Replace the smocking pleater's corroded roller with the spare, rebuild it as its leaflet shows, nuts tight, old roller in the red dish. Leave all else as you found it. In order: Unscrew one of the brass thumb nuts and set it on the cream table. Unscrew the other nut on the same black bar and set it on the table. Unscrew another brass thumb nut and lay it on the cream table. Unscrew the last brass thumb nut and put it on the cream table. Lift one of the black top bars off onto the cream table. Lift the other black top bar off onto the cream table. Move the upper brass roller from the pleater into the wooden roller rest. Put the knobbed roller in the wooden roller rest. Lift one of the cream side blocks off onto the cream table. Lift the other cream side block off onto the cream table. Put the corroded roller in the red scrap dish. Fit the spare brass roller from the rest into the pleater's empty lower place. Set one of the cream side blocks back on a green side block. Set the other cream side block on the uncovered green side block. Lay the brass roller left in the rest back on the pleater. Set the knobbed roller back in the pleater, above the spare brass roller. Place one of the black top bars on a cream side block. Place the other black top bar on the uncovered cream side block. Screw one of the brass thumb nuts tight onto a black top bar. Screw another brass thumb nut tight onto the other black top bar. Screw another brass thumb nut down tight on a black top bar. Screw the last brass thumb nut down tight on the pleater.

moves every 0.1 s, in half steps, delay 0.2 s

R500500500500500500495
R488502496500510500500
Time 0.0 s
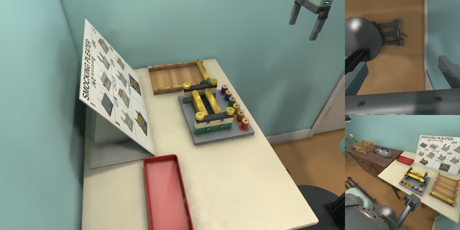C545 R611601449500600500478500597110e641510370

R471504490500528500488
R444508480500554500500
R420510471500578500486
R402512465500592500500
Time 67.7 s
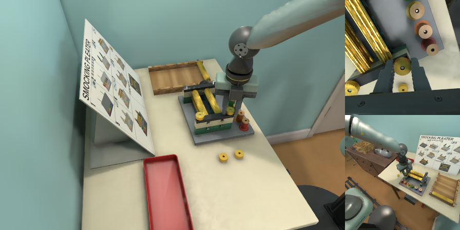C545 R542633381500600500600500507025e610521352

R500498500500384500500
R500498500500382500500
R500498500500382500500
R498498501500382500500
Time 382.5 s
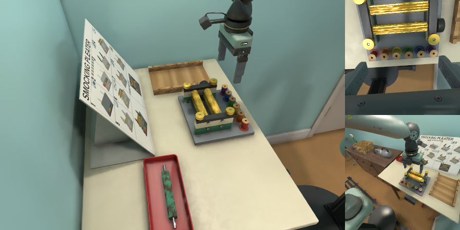C545 R540608401500600500477500597110e617518363

done
